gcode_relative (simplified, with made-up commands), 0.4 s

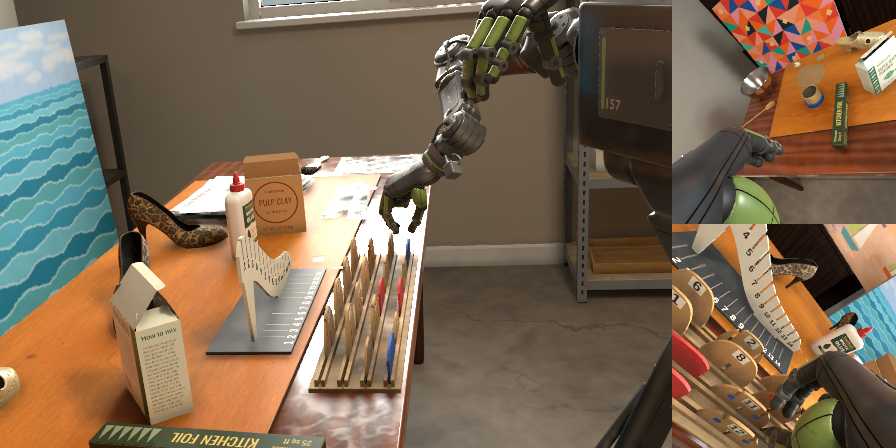R 321 -374 134, -2 -22 -97, 86 -50 9, 15, tips 15 31 125, 24 61 126, 6 61 126, -10 40 66, -21 39 60. L 444 183 484, 0 0 -100, -100 0 0, 96, tips 15 12 123, 21 -106 124, 4 -106 125, -13 -107 122, -28 -104 102. Base. Camera 967 943 625, -34 -89 -31, -92 38 -8

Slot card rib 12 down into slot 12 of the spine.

T1 G91 G1 X1.3 Y1.1 Z-48.3 A0.0 B0.1 C-0.5 S12.8
T1 M100 (thumb) 0.0 1.6 0.0
T1 M100 (index) 0.0 0.2 -1.0
T1 M100 (middle) 0.0 0.7 -1.0
T1 M100 (ring) 0.0 -0.3 -1.0
T1 M100 (little) 0.4 -0.1 -1.2
T2 G91 G1 X0.5 Y0.0 Z-0.2
